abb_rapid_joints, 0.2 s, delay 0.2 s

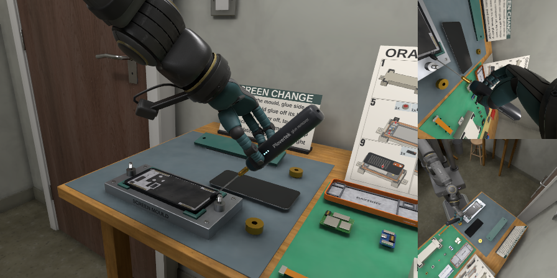R joints 0 11 11 120 -87 22 51, 531 4 128, 23 -56 -79, 92 38 0, 21, tips 12 22 104, 20 55 105, 6 55 105. Torso joints 514. Base. Camera 255 -271 286, 52 78 -34, 83 -55 2
MoveAbsJ [-0.1,10.9,10.6,120.3,-87.2,21.8,51.4], vmax, fine, tool0;
g_MoveTo 20.8;
Set_thumb [12.5,21.6,103.9];
Set_index [19.7,54.9,104.7];
Set_middle [6.2,55.1,105.2];
Set_torso [514.2];
Set_base [0.0,0.0,0.0];

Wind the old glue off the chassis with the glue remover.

MoveAbsJ [-0.2,11.6,10.6,119.6,-87.2,22.0,51.4], vmax, fine, tool0;
g_MoveTo 5.9;
Set_thumb [13.1,37.7,98.9];
Set_index [18.8,48.0,102.8];
Set_middle [5.4,45.6,101.3];
Set_base [0.2,-0.1,0.0];
